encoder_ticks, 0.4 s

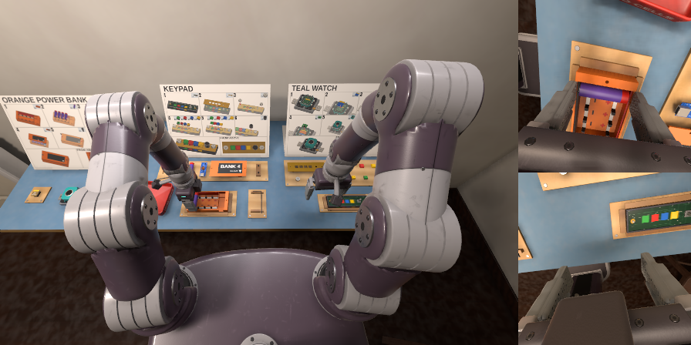R joints 9 13 26 123 0 18 -9, 339 -233 143, 0 0 -100, 0 -100 0, 94. L joints 5 33 33 101 0 14 -98, 396 216 45, -2 0 -100, 100 -5 -2, 71. Torso joints 713. Base. Camera 12 -4 796, 54 -3 -84, -6 -100 0
2151,2196,2342,3446,2046,2252,1947,94,2101,2422,2419,3202,2050,2209,938,71,713,0,0,2048

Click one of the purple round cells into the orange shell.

2151,2196,2342,3446,2046,2252,1947,94,2099,2407,2417,3214,2050,2215,940,71,713,0,0,2048
